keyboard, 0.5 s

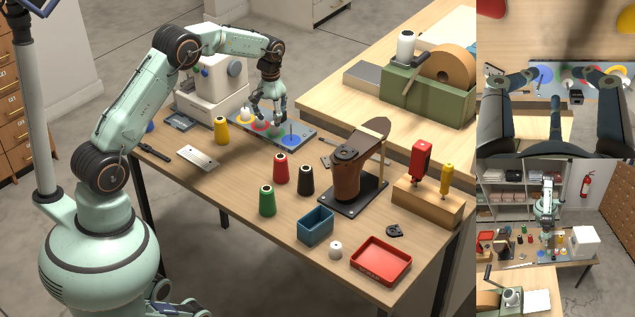R 35 1103 1555, 1 100 -2, -29 3 96, 60, tips 0 -38 146, 33 18 146, -33 19 146. Base. Camera 2025, -5 63 77, 100 7 0

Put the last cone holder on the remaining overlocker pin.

> a5 r12 s116 q1
